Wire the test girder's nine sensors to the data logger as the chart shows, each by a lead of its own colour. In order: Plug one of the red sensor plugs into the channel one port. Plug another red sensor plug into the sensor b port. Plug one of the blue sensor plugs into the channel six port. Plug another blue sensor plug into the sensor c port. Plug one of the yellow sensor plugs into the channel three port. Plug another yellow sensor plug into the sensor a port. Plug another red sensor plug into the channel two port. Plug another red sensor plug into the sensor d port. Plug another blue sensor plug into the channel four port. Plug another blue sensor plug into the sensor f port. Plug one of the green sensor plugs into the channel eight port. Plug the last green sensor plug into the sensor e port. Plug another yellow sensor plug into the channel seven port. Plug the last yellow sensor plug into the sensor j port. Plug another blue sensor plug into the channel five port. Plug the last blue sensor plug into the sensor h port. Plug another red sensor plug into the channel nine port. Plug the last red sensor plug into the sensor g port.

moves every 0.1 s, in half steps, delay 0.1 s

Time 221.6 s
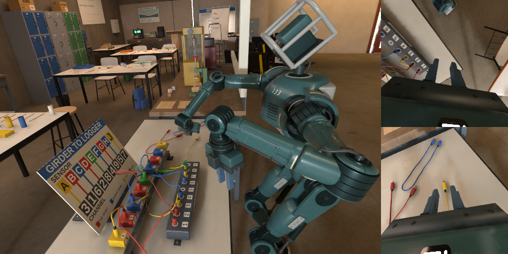C525 R500649552526565572594499467028e534578559 L522614390509599505554500416029e580578349

hold
hold
hold
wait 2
R503506508
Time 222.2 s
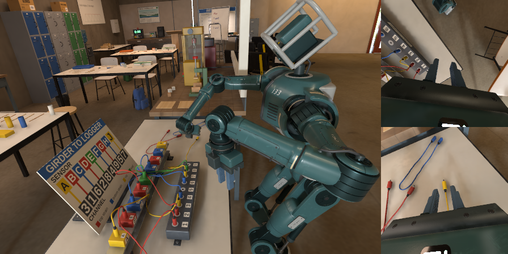C525 R500652553525564573595500468028e534580559 L523614390509599505554500416029e580578349

R504516518
R508528531
R512536541e507510523
R511540537e506510517
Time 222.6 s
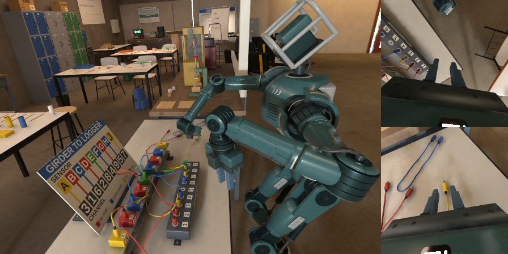C525 R501655557525564573595500468028e534581561 L523614390509599505554500416029e580578349

R508538527500498500500
R504530516
R503522506
R500510502
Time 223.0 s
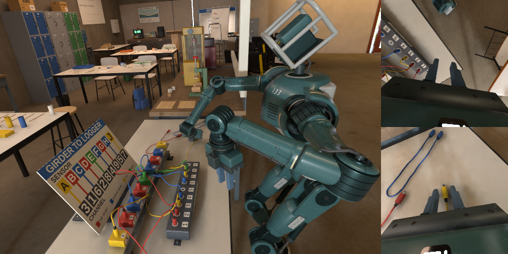C525 R503663563524564573595500468028e535585564 L522614390509599505554500416029e580578349

R500508500
hold
hold
R500508500498500498472
hold
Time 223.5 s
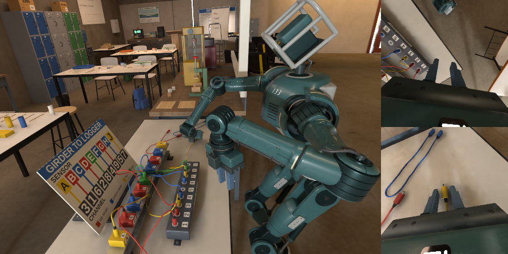C525 R503664563524564573595500468028e535585563 L523614390509599505554500416029e580578349

hold
hold
R506508499498500498500
hold
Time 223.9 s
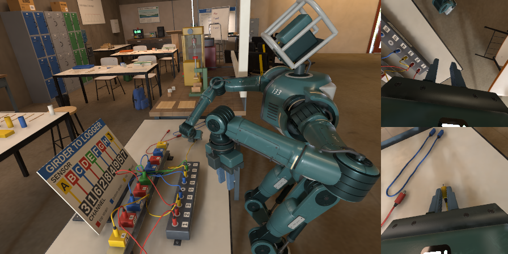C525 R502664563524564573595501468013e535585563 L523614390509599505554500416029e580578349

R506498497
R503482492
R493450481498502500500
R485416466494506503500
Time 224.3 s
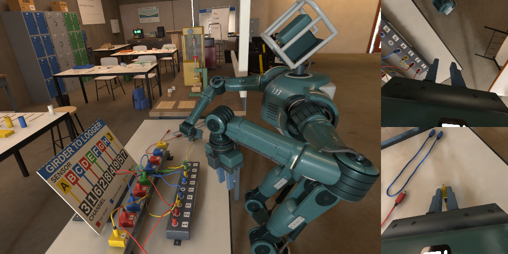C525 R502661562524564573595500468012e535584564 L522614390509599505554500416029e580578349

R476404455485514506500
R465410450473526512500e501448496
R456426447464536517500
R452442446459542524500
